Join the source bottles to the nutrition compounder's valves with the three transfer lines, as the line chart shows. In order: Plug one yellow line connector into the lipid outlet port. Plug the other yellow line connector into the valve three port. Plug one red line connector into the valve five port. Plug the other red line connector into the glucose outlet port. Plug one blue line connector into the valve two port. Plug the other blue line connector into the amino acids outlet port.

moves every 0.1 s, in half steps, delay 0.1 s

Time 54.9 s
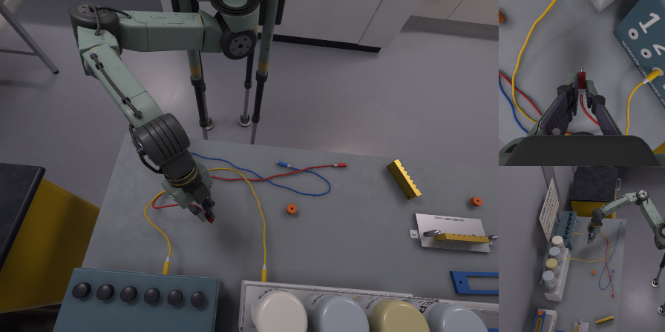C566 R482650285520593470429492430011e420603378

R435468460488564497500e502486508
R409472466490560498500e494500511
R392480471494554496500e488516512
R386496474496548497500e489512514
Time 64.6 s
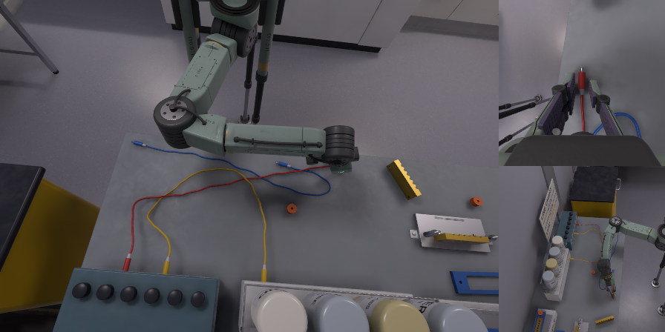C566 R581669330542588522509520402023e467625332

R498504501500500500477
hold
hold
hold
hold
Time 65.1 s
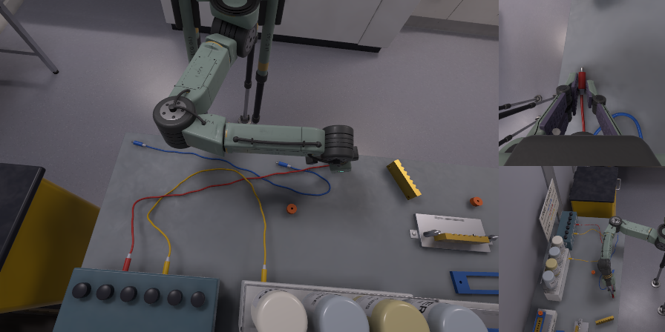C566 R581669330542588522509520403013e467625332

hold
hold
hold
R498494496
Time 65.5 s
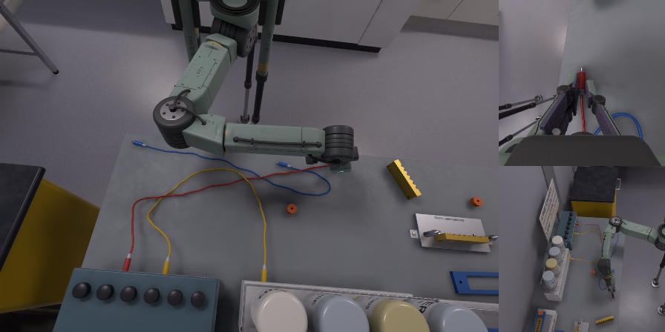C566 R581669330542588523509521403012e467625332

R497478495498502501500
R489458490498504501500e492468506
R475444485496508500500
R457442474495516498500
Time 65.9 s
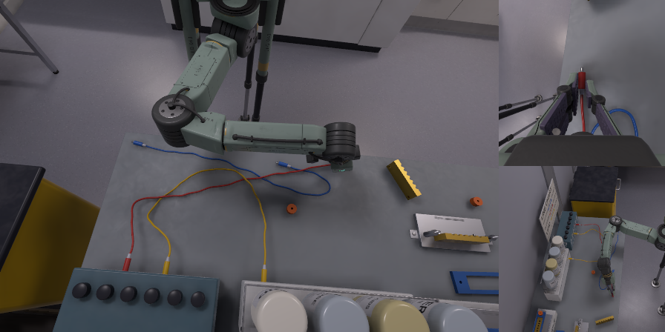C566 R581667329542588522508520402012e466622332

R439444460492522497500
R420448447489528496500e423470543
R408454440488534497500e415470553
R402464433487538495500e412478561
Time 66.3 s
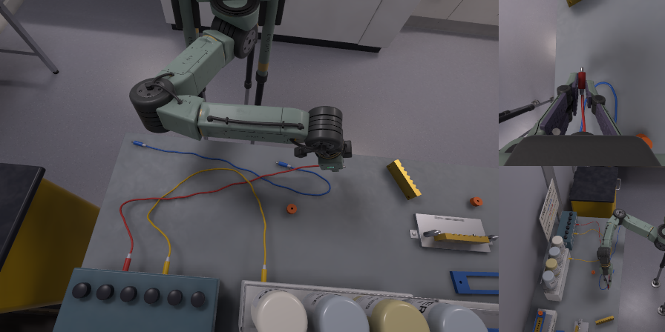C566 R570655323546588511495515401012e454616339

R401472430488540493500
R397478427489542490500
R402482427490544489500e430504564
R404486423490546489500e440502561
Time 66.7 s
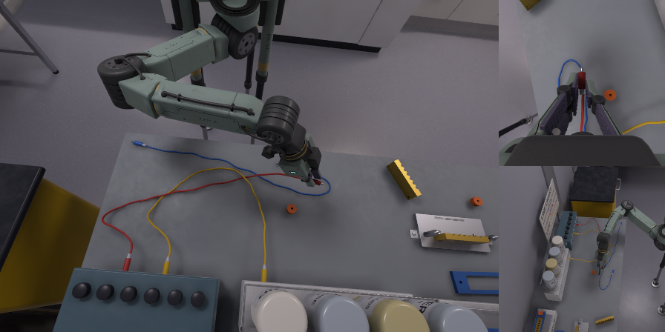C566 R547647307550585487465506407012e436614352

R405490419491550486500e449506557
R414494416495552485500e461508545
R427494415499556485500e480498527
R453498418505558487500e499480507
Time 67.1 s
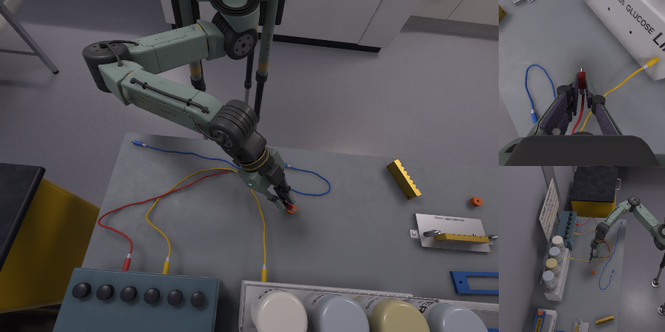C566 R527644290550579465436507424012e425615364

R482502424511560490500e523462483
R518506434516560492500e553450453
R548512442521560497500e578442435
R566520453521554503500e598444425
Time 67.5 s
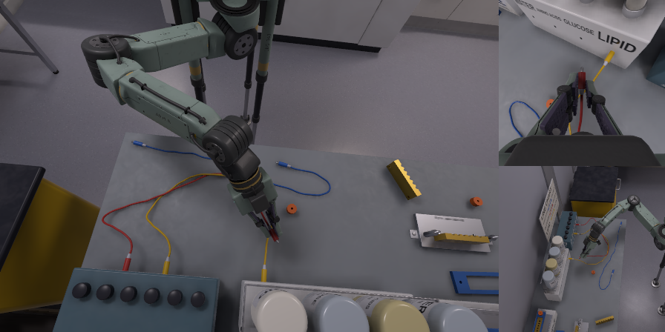C566 R522645274538579452411518458012e429609360

R576524464519548507500e609452427
R572530470517542508500e603482432
R559534475511532506500e585516440
R541536474506522504500e561526456
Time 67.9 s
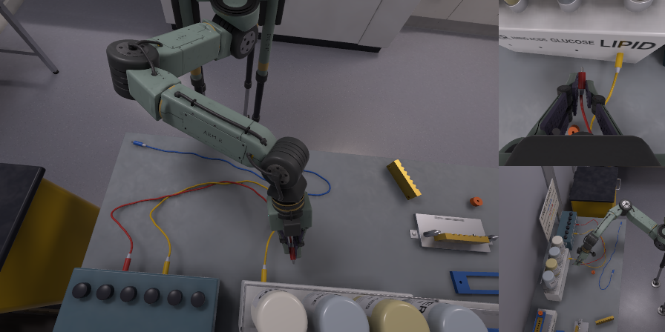C566 R536650266519587454402519495012e450601345

R526532475504512503500
R511522477501506502500
R504514480
R502508486
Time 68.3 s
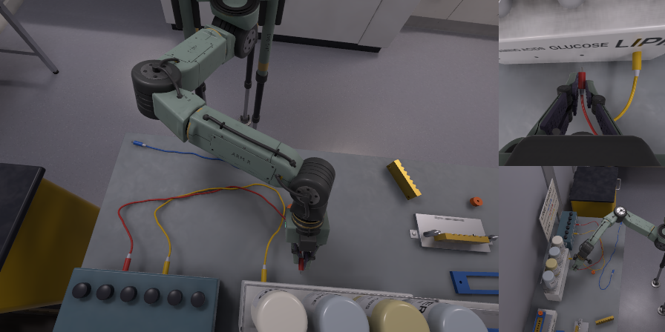C566 R541656260512589455402516507012e460606338

R502502490500500500500
R499500494
hold
R500500500
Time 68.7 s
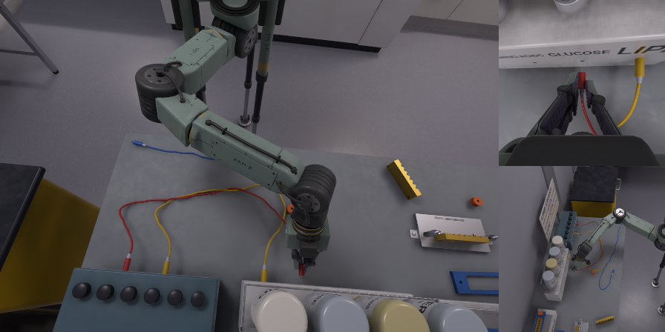C566 R542657258511589455402516507012e461607337

hold
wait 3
R499498494
R499498489502500499500
R499500489
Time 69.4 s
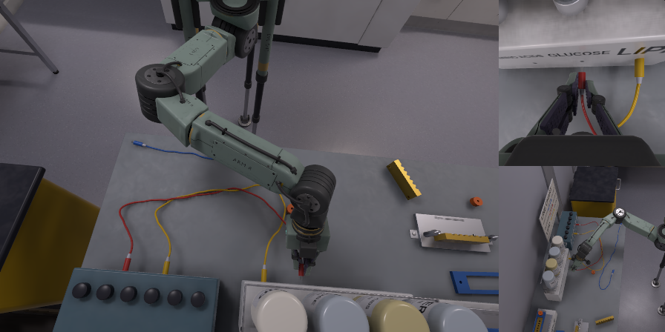C566 R542657258511589455402516507012e461607337

R499502489
R499500489
R499500487
R500500487
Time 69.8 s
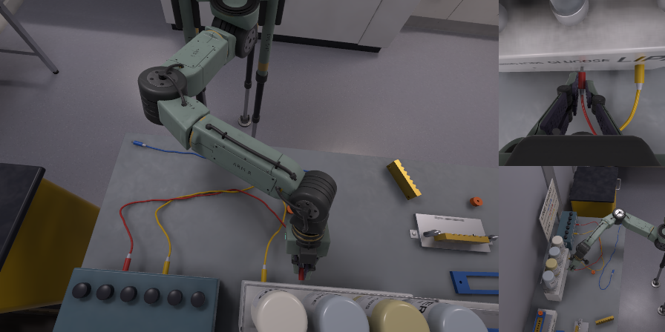C566 R541657255512589456402517507012e462608337

R499500483
R500500480
R500500480
hold
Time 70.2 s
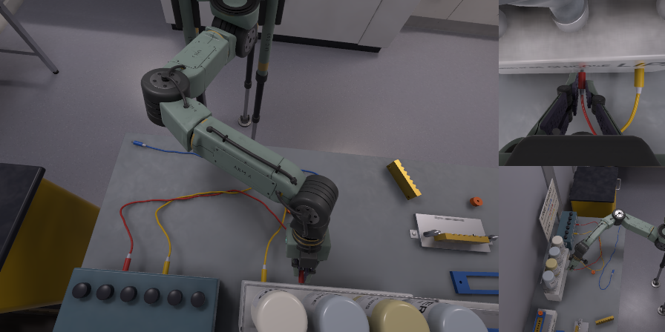C566 R541657254512590457402516507012e464608336

hold
R500500496
R500500500
R499500503
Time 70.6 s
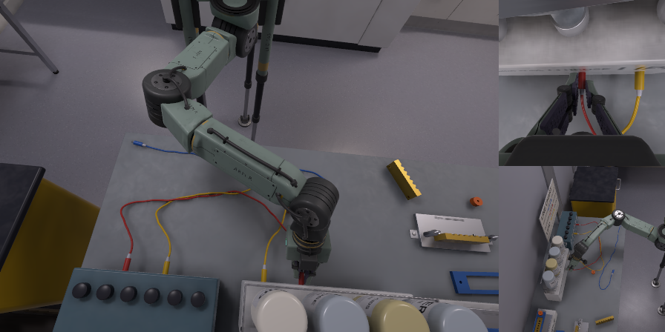C566 R541657253512589457402516507012e464609336

hold
hold
R501500502500500500511
hold
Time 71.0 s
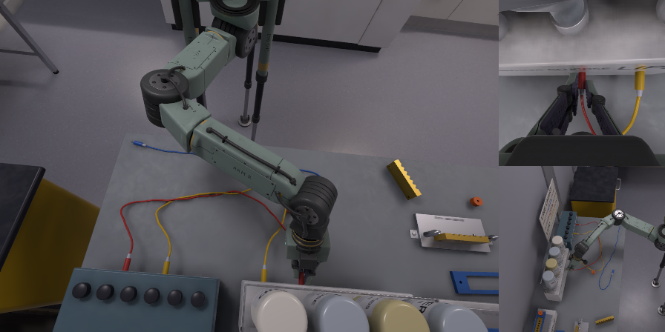C566 R541657253512589456402517507012e463609336

hold
hold
hold
hold
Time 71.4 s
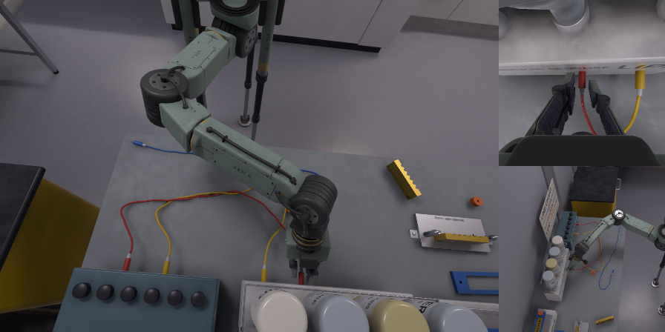C566 R541657253512589456402517507023e463609336

R495486509500502500500e496484506
R489472519500504500500e488474512
R475460532498508501500e473468522
R461460545496514500500e459466530
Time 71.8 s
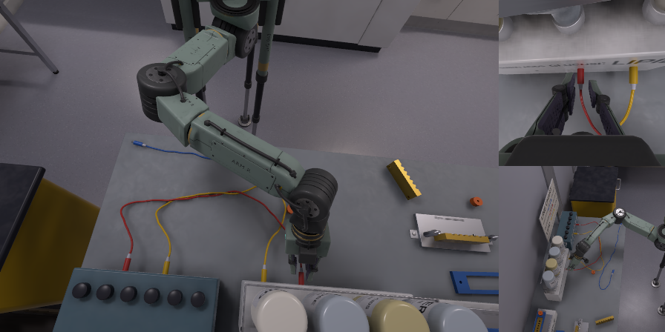C566 R540654255511589455402517508023e462606337

R443462558496524500500e443480538
R427464570495532498500e432492543
R412472577494538496500e424490554
R402480583491544495500e420506555
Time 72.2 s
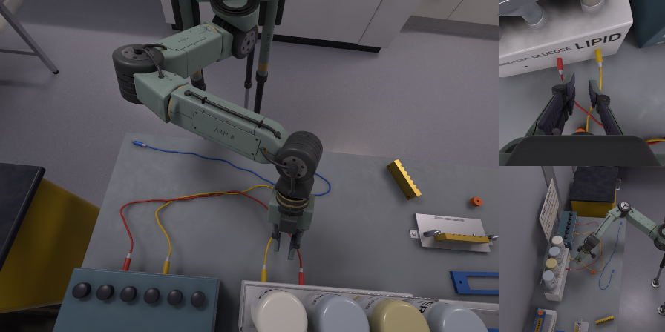C566 R527646268503587450405518526023e451601345

R397488586493546494500e422512559
R398494583495546494500
R396496580495548494500
R395500582495548494500e438494580
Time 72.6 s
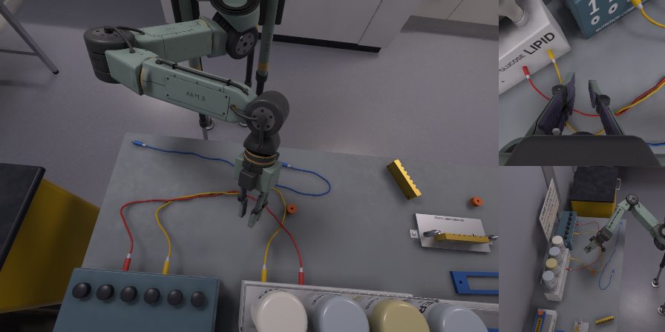C566 R506643286490583446419525553023e434602358

R393502583497548493500e441496585
R397504582500546491500e446500587
R395506582502546490500
R395508582503548492500e457496597
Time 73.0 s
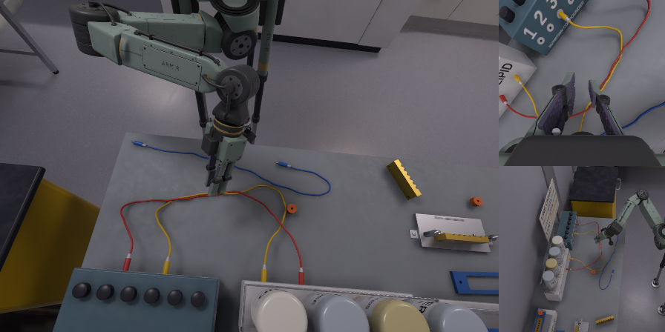C566 R487643302479583448439531573023e421602376

R397510582506548493500e467488599
R394510585506550495500e471494602
R396512584508550494500e478506594
R397516582509550496500e483510590
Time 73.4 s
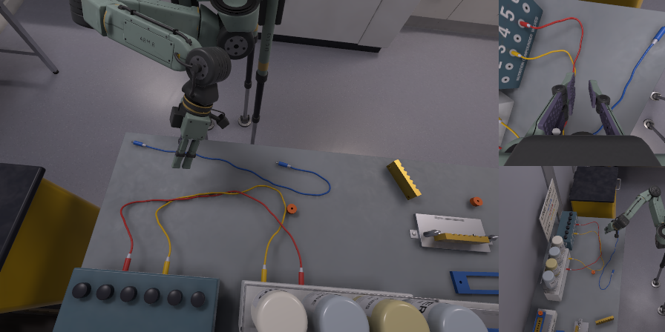C566 R466645319468585459469532590023e413602398

R400516580510550498500e490504587
R404518578511548499500e506472592
R413520569512544501500e513464580
R427520556511536504500e509478557
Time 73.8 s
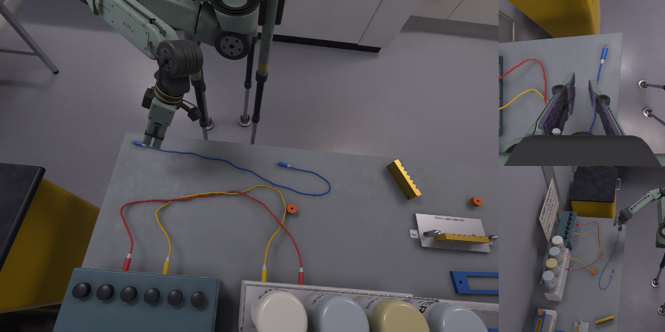C566 R443649338457588480507526596023e411602417

R448518540508526503500e504496531
R460518528505520502500
R475518516504514503500
R486516507
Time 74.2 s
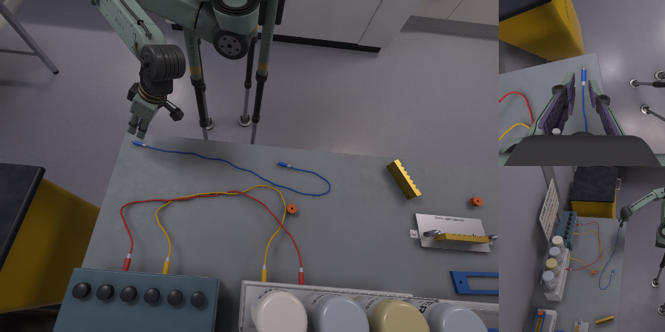C566 R432653346454588492524521595023e412599427

hold
R498502501500502500500
hold
R500500500500500500500
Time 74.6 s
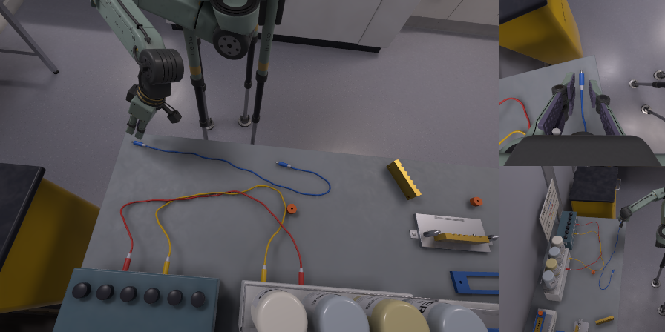C566 R431655347453588494526521594023e412600427

R500502500
R496514497
R494528496
R493540494
R494542492
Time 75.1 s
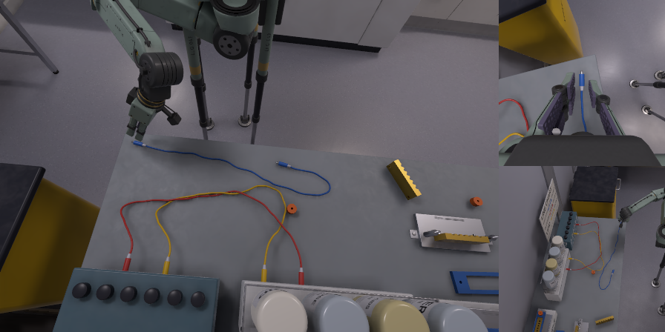C566 R430658346453588494526521594023e411601427

R496540491e495514489
R498536492e497510488
R497530495e497506495
R498522496e497508495
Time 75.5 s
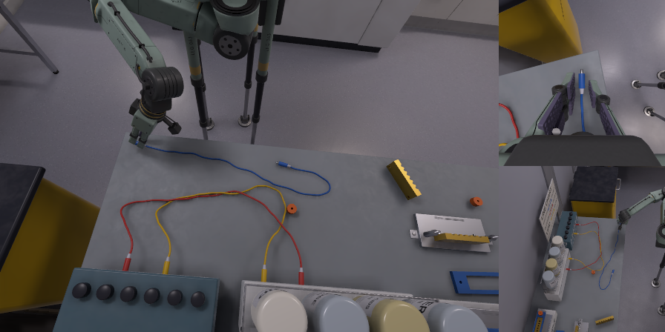C566 R429666344453588494526521594023e410605424

R499514498
R501510497
hold
hold
